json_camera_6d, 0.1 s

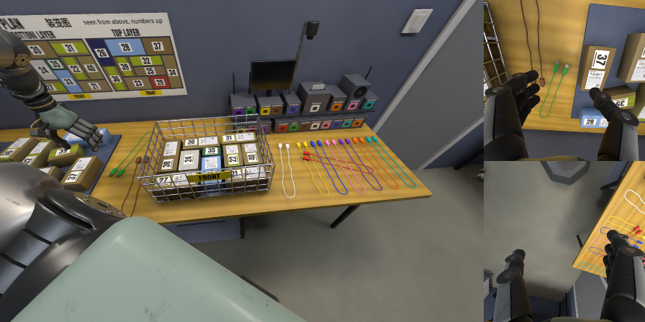R 453 60 241, 0 66 75, -54 -63 55, 126, tips 0 -75 145, 23 74 147, 0 74 147, -23 74 147. L -563 -58 604, 0 66 75, -99 8 -7, 81, tips 0 51 145, 23 -49 147, 0 -48 147, -23 -49 147. Base. Head 29 49. Camera 615, 0 -66 -75
{"right": {"position": [0.453, 0.060, 0.241], "rotation": [-0.842, 0.403, -0.359, -0.540, -0.634, 0.554], "gripper": 0.126, "thumb": [0.000, -0.075, 0.145], "index": [0.023, 0.074, 0.147], "middle": [0.000, 0.074, 0.147], "ring": [-0.023, 0.074, 0.147]}, "left": {"position": [-0.563, -0.058, 0.604], "rotation": [0.109, 0.744, -0.659, -0.994, 0.085, -0.069], "gripper": 0.081, "thumb": [0.000, 0.051, 0.145], "index": [0.023, -0.049, 0.147], "middle": [0.000, -0.048, 0.147], "ring": [-0.023, -0.049, 0.147]}, "base": [0.000, 0.000, 0.000], "head": [0.500, 0.849]}

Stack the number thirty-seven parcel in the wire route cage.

{"right": {"position": [0.454, 0.060, 0.241], "rotation": [-0.842, 0.402, -0.360, -0.540, -0.634, 0.554], "gripper": 0.126, "thumb": [0.000, -0.075, 0.145], "index": [0.023, 0.074, 0.147], "middle": [0.000, 0.074, 0.147], "ring": [-0.023, 0.074, 0.147]}, "left": {"position": [-0.611, -0.047, 0.616], "rotation": [0.109, 0.747, -0.656, -0.994, 0.080, -0.074], "gripper": 0.081, "thumb": [0.000, 0.050, 0.145], "index": [0.023, -0.049, 0.147], "middle": [0.000, -0.048, 0.147], "ring": [-0.023, -0.049, 0.147]}, "base": [0.000, 0.000, 0.000], "head": [0.499, 0.849]}
